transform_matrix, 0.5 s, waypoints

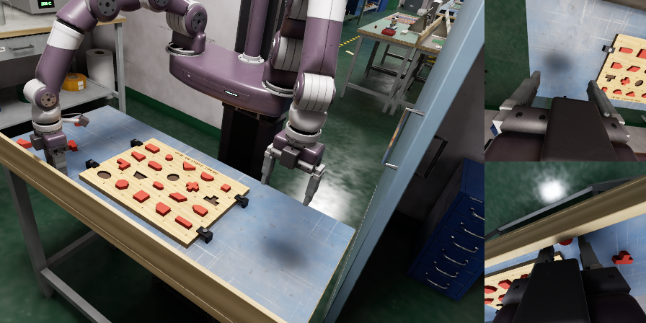R 526 -246 50, -1 0 -100, -18 -98 0, 49. L 372 381 235, 1 0 -100, 0 -100 0, 94. Base. Camera 953 564 682, -74 -39 -55, -54 83 15
right matrix: 0.983 -0.184 -0.013 0.526 -0.184 -0.983 0.003 -0.246 -0.014 -0.001 -1.000 0.050; gripper: 0.049
left matrix: 1.000 0.000 0.007 0.372 0.000 -1.000 0.001 0.381 0.007 -0.001 -1.000 0.235; gripper: 0.094
base: 0.000 0.000 0.000

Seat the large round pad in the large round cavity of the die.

right matrix: 0.983 -0.184 -0.012 0.524 -0.184 -0.983 0.002 -0.244 -0.012 0.001 -1.000 0.030
left matrix: 1.000 0.000 0.007 0.372 0.000 -1.000 0.002 0.380 0.007 -0.002 -1.000 0.235
